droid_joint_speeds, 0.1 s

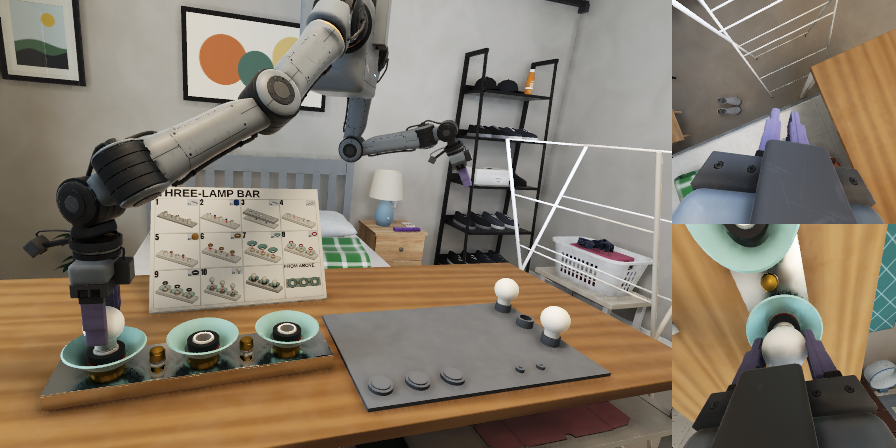R joints -8 46 140 29 54 -56 156, -179 -748 104, 0 0 -100, 47 -88 0, 56. L joints -14 9 2 124 -5 -82 4, 437 301 271, 48 13 -87, -4 -98 -17, 14. Torso joints 778. Base. Camera 292 -1194 446, -22 94 -26, 97 24 8

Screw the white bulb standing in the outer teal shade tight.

[0.00, 0.00, 0.00, 0.00, 0.00, 0.00, 0.00, 0.25, 0.00, 0.00, 0.00, 0.00, 0.00, 0.00, 0.00, 0.85, 0.000, 0.000, 0.000, 0.00]
